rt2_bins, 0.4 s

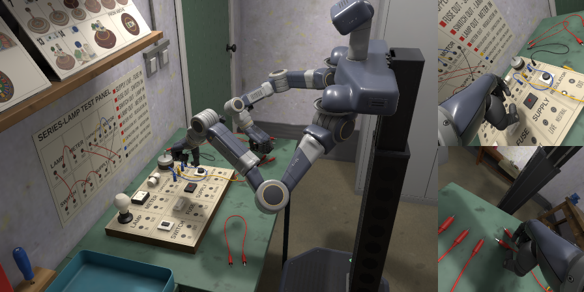R 369 -78 30, 0 -1 -100, -98 19 0, 10, tips 17 29 106, 18 65 108, 6 43 74, -10 40 67, -21 39 60. L 554 264 159, 0 0 -100, -91 42 0, 9, tips 18 -30 107, 18 -65 108, 6 -44 74, -10 -40 66, -22 -39 60. Base. Camera 80 1294 874, 29 -82 -50, -95 -30 -5

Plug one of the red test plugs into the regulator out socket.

0 128 128 125 128 128 128 227 128 128 128 128 128 128 128 128 128 128 128 128 128 128 128 128 128 128 128 128 128 230 128 128 128 128 128 128 128 128 128 128 128 128 128 128 128 128 128 128
